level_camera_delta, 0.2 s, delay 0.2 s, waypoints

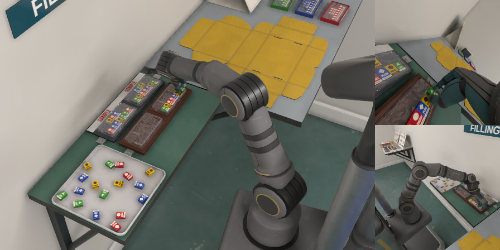R -14 994 1125, -3 100 7, 45 -5 89, 5, tips 13 26 104, 13 51 106, 5 37 56. Base. Camera 1829, 1 72 69, 100 -1 0

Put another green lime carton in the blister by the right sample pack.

R501500499498499499501t501499500i500500500m500500501 B500500500
